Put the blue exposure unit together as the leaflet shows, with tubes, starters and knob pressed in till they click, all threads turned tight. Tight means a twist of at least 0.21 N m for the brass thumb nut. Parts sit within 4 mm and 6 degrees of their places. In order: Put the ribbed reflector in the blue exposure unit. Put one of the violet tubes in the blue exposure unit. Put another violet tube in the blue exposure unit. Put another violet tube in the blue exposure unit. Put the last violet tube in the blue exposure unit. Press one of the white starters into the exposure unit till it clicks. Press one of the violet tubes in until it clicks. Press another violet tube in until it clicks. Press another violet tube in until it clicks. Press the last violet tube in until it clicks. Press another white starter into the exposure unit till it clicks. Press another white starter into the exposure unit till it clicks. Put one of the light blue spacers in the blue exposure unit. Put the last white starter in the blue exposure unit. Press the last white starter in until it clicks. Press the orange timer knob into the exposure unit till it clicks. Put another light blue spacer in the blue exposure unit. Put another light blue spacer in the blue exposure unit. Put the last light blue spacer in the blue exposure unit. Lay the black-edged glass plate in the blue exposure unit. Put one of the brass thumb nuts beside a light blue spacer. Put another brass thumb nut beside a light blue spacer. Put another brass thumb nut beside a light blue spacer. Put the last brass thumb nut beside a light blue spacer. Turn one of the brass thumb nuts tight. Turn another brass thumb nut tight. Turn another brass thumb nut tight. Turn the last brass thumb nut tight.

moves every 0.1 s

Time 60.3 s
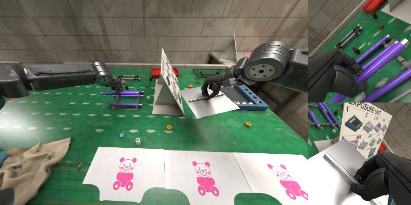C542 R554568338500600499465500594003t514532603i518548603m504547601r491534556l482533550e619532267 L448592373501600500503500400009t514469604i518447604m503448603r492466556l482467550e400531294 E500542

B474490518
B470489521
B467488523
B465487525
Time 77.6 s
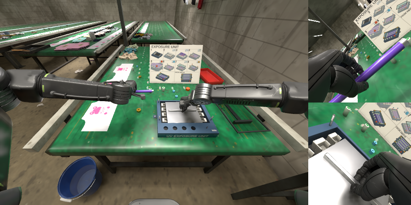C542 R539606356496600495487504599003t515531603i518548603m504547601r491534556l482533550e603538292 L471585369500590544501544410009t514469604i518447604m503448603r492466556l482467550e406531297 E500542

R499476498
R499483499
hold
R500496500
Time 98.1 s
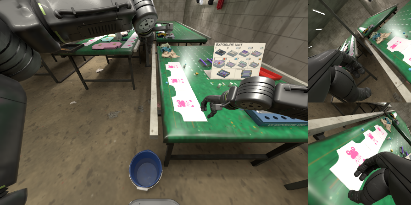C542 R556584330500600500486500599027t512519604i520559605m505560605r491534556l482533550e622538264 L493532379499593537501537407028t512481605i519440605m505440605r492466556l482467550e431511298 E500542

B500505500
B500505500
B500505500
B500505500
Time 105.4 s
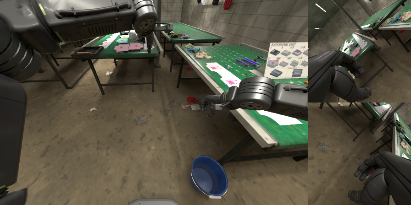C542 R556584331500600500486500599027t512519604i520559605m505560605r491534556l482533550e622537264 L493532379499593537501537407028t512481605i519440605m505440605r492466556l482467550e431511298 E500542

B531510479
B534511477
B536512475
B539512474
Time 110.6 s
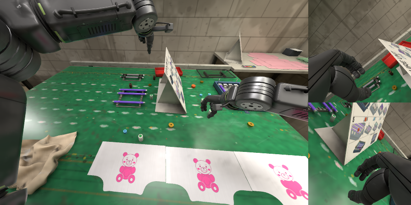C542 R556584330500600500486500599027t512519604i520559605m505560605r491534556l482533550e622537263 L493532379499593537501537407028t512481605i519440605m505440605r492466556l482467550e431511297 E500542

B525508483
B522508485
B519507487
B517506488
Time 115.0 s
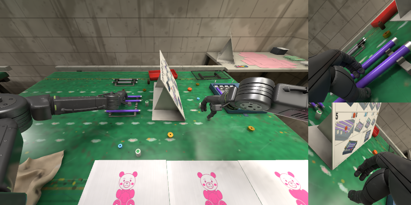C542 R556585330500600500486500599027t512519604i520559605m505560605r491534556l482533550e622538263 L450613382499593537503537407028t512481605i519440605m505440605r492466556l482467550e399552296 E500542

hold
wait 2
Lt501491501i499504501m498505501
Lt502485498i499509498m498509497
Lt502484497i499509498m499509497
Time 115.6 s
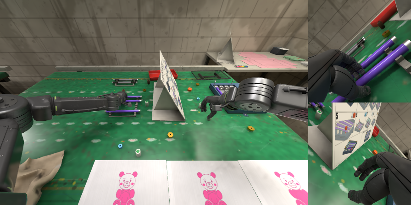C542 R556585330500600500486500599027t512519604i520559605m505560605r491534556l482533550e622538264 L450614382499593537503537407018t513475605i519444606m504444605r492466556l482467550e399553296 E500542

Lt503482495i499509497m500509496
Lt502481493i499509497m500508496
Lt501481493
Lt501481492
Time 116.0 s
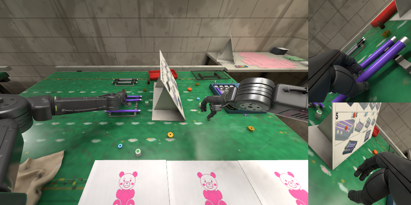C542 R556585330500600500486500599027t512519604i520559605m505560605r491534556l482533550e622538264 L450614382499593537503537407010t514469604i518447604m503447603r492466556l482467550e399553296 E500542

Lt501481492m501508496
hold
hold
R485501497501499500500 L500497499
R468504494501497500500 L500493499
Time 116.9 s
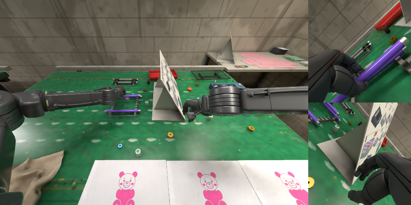C542 R533588327500600503480497598027t512519604i520559605m505560605r491534556l482533550e611529279 L448603382499593538503538407009t514469604i518447604m503447603r492466556l482467550e397548294 E500542

R423510486503493501500e437480555 L455461499
R422509486503493502500e432486552 L442470499
R422510487503493502500e427492547 L433478499
R423510488502493502500e425496540 L430481499
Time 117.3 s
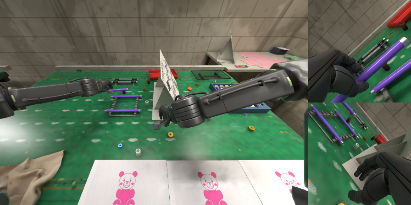C542 R510591323499600506473494596027t512519604i520559605m505560605r491534556l482533550e589523297 L431593382500593537503537407009t514469604i518447604m503447603r492466556l482467550e389542284 E500542

R423510489502493501500e422497532 L429482499
R424509494503494501500e419493522 L431482499e481504473
R425509504504496502500e422498516 L440485499
R428508516504499502500e428506511 L453488499
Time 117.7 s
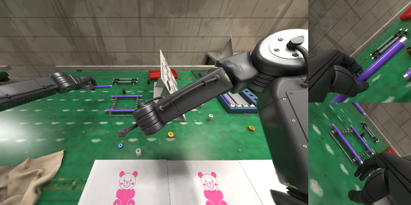C542 R481595322497600509466490594027t512519604i520559605m505560605r491534556l482533550e562521306 L406587382500593537503537407009t514469604i518447604m503447603r492466556l482467550e382542275 E500542

R435507532506505502500e436520511 L471492499
R442505545507511502500e445539513
R451503555508515503500e455557515
R458502562509518503500e459567512 L501499499500500501500
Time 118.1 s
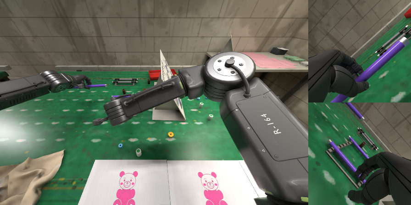C542 R463596335497599516475484596027t512519604i520559605m505560605r491534556l482533550e542532310 L401586382500593538503538407009t514469604i518447604m503447603r492466556l482467550e381542272 E500542

R464504566509519502500e456565504
R469507564508518502500e451552495
R478517549506513501500e459545492
R488525531505508501500e473536492
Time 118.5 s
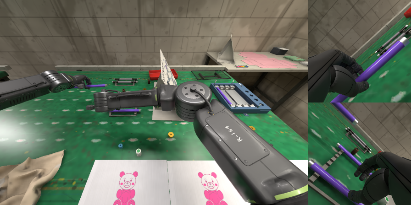C542 R450600356500597524496476597027t512519604i520559605m505560605r491534556l482533550e527550309 L401586382499593537503537407009t514469604i518447604m503447603r492466556l482467550e381542272 E500542

R496521515e487524495
R501512507e493514498
hold
hold
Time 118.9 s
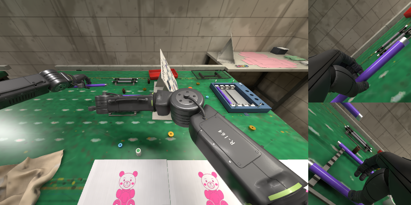C542 R449603359500597526498474597027t512519604i520559605m505560605r491534556l482533550e524555308 L401585382499593537503537407009t514469604i518447604m503447603r492466556l482467550e381541272 E500542

hold
hold
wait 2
R503500499 L502499498
hold
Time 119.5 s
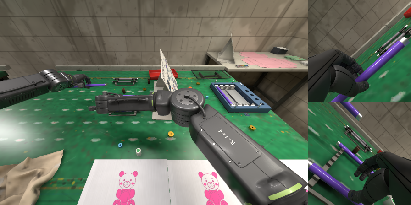C542 R449603359500596526498474596027t512519604i520559605m505560605r491534556l482533550e524555308 L401585382499593537503537407009t514469604i518447604m503447603r492466556l482467550e381541272 E500542

hold
hold
hold
R507506499e504510502
R511514499499499500500e511517503
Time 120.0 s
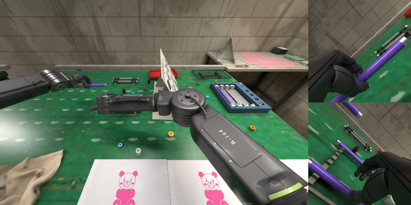C542 R450604359500597526498474596027t512519604i520559605m505560605r491534556l482533550e525556309 L401584382499593537503537407009t514469604i518447604m503447603r492466556l482467550e381541272 E500542

R511521499e511523502
R507522499e504521500
R503517499e501517498
hold
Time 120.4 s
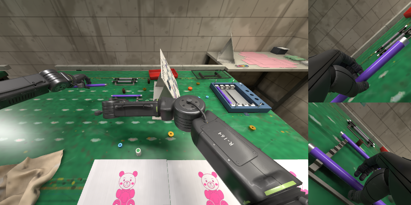C542 R452611359499597525497475597027t512519604i520559605m505560605r491534556l482533550e527563309 L401585382499593537503537407009t514469604i518447604m503447603r492466556l482467550e381541272 E500542

R501502499
hold
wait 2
Rt500508501i499496501m498495501
Rt502514498i499491498m498491497
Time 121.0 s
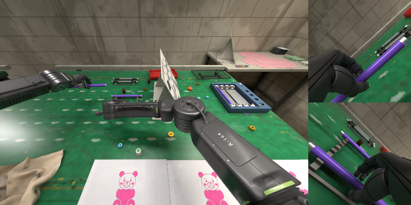C542 R452612359499597525497475597027t512519604i520559605m505560605r491534556l482533550e527564309 L401585382499593537503537407009t514469604i518447604m503447603r492466556l482467550e381541272 E500542

Rt502515498i499491498
Rt503517495i499491497m500491496
Rt503519494i499491497m501492496
Rt502519494
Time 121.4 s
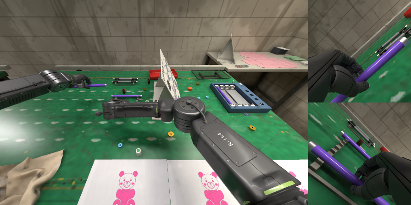C542 R452612359499597525497475597011t514529604i519552604m503552603r491534556l482533550e527564309 L401585382499593537503537407009t514469604i518447604m503447603r492466556l482467550e381541272 E500542

Rt501519493
Rt501519492
hold
Rm500492496
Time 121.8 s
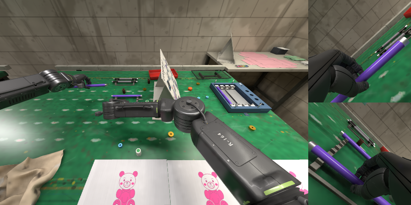C542 R452612359499597525497475597009t513530604i518552604m504552603r491534556l482533550e527564309 L401585382499593537503537407009t514469604i518447604m503447603r492466556l482467550e381541272 E500542

hold
hold
R501497499 L501496499
R501493499 L501494499
R501483499
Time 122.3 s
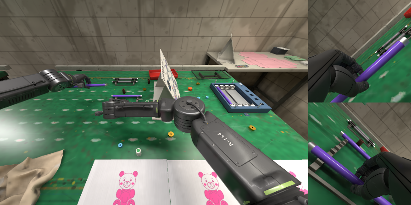C542 R452612359499597525497475597009t513530604i518552604m504552602r491534556l482533550e527564309 L401584382499593537503537407009t514469604i518447604m503447603r492466556l482467550e381541272 E500542

R501473499
R501463498e500478502
R501458498e501470502
R501458498e500466500
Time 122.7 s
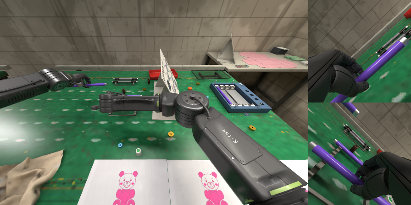C542 R452602359499597525497475597009t513530604i518552604m504552602r491534556l482533550e528557310 L401584382499593537503537407009t514469604i518447604m503447603r492466556l482467550e381541272 E500542

R501463499e498471499
R501476499e499480498
R501487499
hold
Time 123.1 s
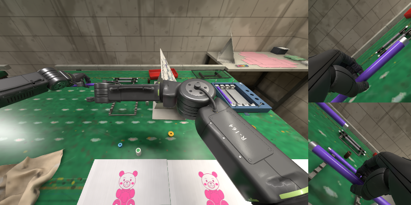C542 R452590359499597525497475597009t513530604i518552604m504552602r491534556l482533550e528548310 L401583382499593537503537407009t514469604i518447604m503447603r492466556l482467550e381541272 E500542

hold
hold
hold
B499500501
B496499503
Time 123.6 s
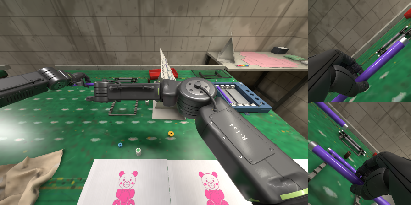C542 R452590359499597525497475597009t513530604i518552604m504552602r491534556l482533550e528548309 L401583382499593537503537407009t514469604i518447604m503447603r492466556l482467550e381541272 E500542

B492497505
B488496508
B485495510
B481493512
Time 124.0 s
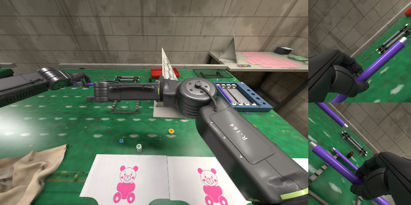C542 R452590359499597525497475597009t513530604i518552604m504552602r491534556l482533550e528547308 L401583381499593537503537407009t514469604i518447604m503447603r492466556l482467550e381541270 E500542

B478492515
B476491517
B473491519
B469489521
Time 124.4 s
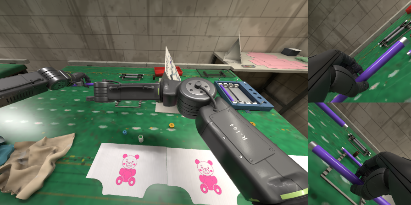C542 R452590359499597525497475597009t513530604i518552604m504552602r491534556l482533550e528547309 L401583381499593537503537407009t514469604i518447604m503447603r492466556l482467550e381541271 E500542

B466488523
B463487525
B460486527
B458485529
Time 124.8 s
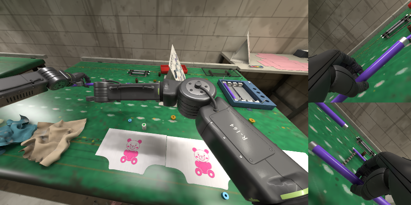C542 R452590359499597525497475597009t513530604i518552604m504552602r491534556l482533550e529547309 L401583381499593537503537407009t514469604i518447604m503447603r492466556l482467550e381541271 E500542

B455484530
B453482532
B450481534
B448481536
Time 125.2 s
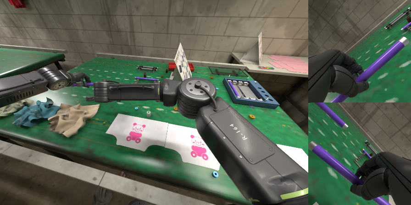C542 R452590359499597525497475597009t513530604i518552604m504552602r491534556l482533550e529548309 L401583381499593537503537407009t514469604i518447604m503447603r492466556l482467550e381541271 E500542

B446480537
B444479539
B441478540
B439478541
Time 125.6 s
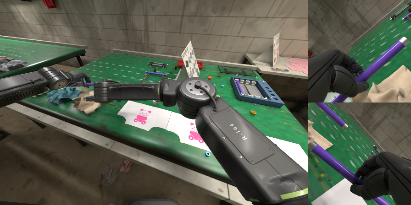C542 R452590359500597525497475597009t513530604i518552604m504552602r491534556l482533550e528548306 L401583382499593537503537407009t514469604i518447604m503447603r492466556l482467550e382541266 E500542

L502498498 B438477542
B437476543
B435475545
B434475546
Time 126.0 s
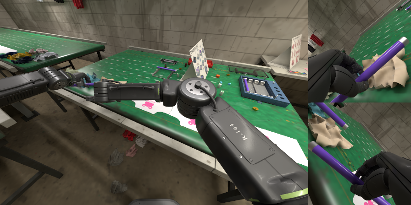C542 R452590359500597525497475597009t513530604i518552604m504552602r491534556l482533550e528548306 L401583382499593537503537407009t514469604i518447604m503447603r492466556l482467550e382541266 E500542

B433475546
B432474546
B431473547
B430473548
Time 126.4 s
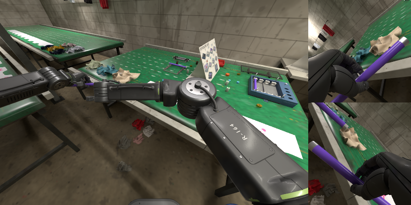C542 R452590359500597525497475597009t513530604i518552604m504552602r491534556l482533550e529548310 L401583382499593537503537407009t514469604i518447604m503447603r492466556l482467550e381541272 E500542

B430473548
B430473548
B430473549
B429473549
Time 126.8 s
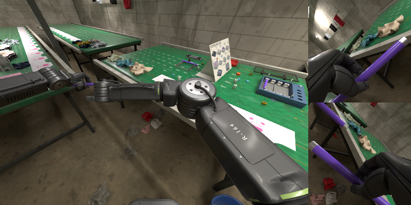C542 R452590359500597525497475597009t513530604i518552604m504552602r491534556l482533550e529548310 L401583382499593537503537407009t514469604i518447604m503447603r492466556l482467550e381541272 E500542

B429473549
B430473548
B430474548
B430474547
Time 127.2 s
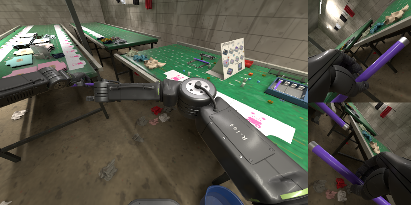C542 R452590359499597525497475597009t513530604i518552604m504552602r491534556l482533550e529548310 L401583382499593537503538407009t514469604i518447604m503447603r492466556l482467550e381541272 E500542

B431474547
B433474547
B434474546
B434475545
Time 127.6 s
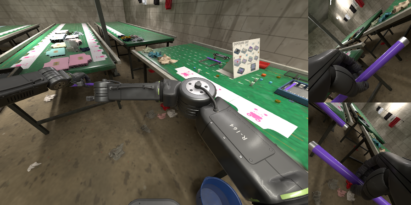C542 R452590359500597525497475597009t513530604i518552604m504552602r491534556l482533550e529548310 L401583382499593538503538407009t514469604i518447604m503447603r492466556l482467550e381541272 E500542

B435476544
B437477543
B439477542
B441478540
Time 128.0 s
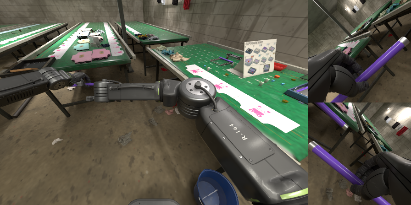C542 R452590359500597525497475597009t513530604i518552604m504552602r491534556l482533550e529548310 L401583382499593538503538407009t514469604i518447604m503447603r492466556l482467550e381541272 E500542

B443478539
B445479538
B446480537
B449481535
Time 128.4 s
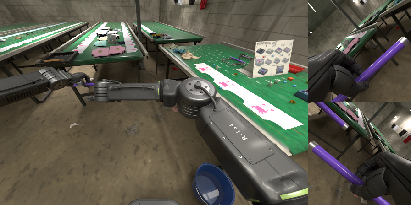C542 R452590359499597525497475597009t513530604i518552604m504552602r491534556l482533550e528548307 L401583382499593537503537407009t514469604i518447604m503447603r492466556l482467550e381541267 E500542

B451482533
B454484532
B456485530
B459485528
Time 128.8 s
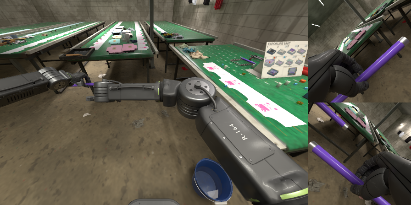C542 R452590360499597525497475597009t513530604i518552604m504552602r491534556l482533550e528548310 L401583382499593538503538407009t514469604i518447604m503447603r492466556l482467550e381541272 E500542

B462486526
B465487524
B467488522
B470490520
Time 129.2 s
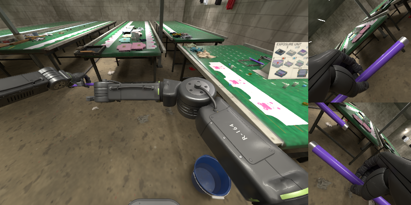C542 R452590360499597525497475597009t513530604i518552604m504552602r491534556l482533550e528548310 L401583382499593537503537407009t514469604i518447604m503447603r492466556l482467550e381541272 E500542

B474491518
B477492516
B480493514
B483494511
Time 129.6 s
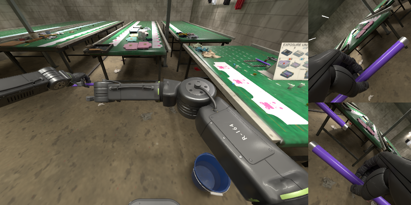C542 R452590360499597525497475597009t513530604i518552604m504552602r491534556l482533550e528548310 L401583382499593537503537407009t514469604i518447604m503447603r492466556l482467550e381541272 E500542

B487495509
B490497507
B493498504
B496499502
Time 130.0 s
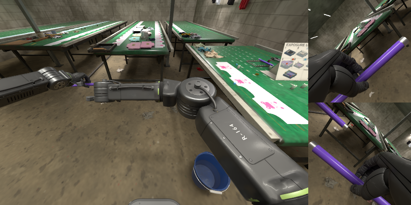C542 R452590360499597525497475597009t513530604i518552604m504552602r491534556l482533550e528548310 L401583382499593537503537407009t514469604i518447604m503447603r492466556l482467550e381541272 E500542

hold
hold
hold
B500497500
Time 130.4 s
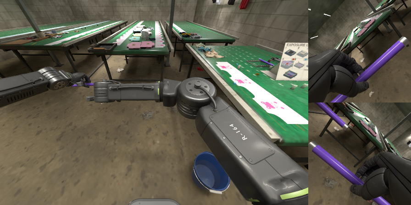C542 R452590359499597525497475597009t513530604i518552604m504552602r491534556l482533550e528548309 L401583382499593537503537407009t514469604i518447604m503447603r492466556l482467550e381541272 E500542

B499489500
B498478500
B497467499
B496457499
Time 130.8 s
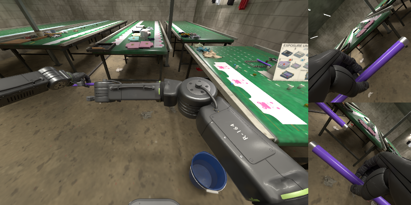C542 R453590359500597525497475597009t513530604i518552604m504552602r491534556l482533550e530547310 L402583382499593537503537407009t514469604i518447604m503447603r492466556l482467550e382541272 E500542

B495449499
B494443499
B494438499
B494435499
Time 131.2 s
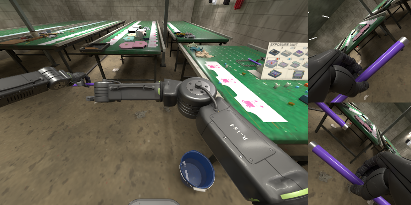C542 R453590359500597525497475597009t513530604i518552604m504552602r491534556l482533550e529548310 L401583382499593537503537407009t514469604i518447604m503447603r492466556l482467550e381541272 E500542

B494434498
B494436498
B494439499
B495443499
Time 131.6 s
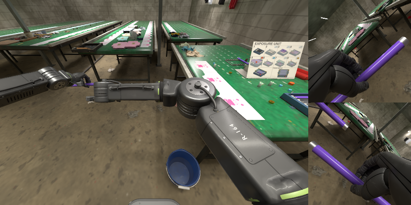C542 R452590359499597525497475597009t513530604i518552604m504552602r491534556l482533550e528548310 L401582382499593537503537407009t514469604i518447604m503447603r492466556l482467550e380541272 E500542

B495450499
B496458499
B497467499
B498478500
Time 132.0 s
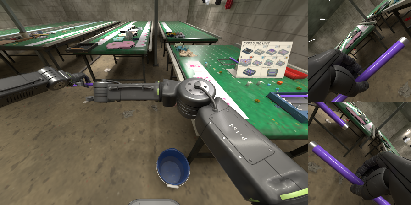C542 R452590359499597525497475597009t513530604i518552604m504552602r491534556l482533550e527548310 L400582382499593537503537407009t514469604i518447604m503447603r492466556l482467550e380541272 E500542

B499489500
B500494500
B500490500
B500481500
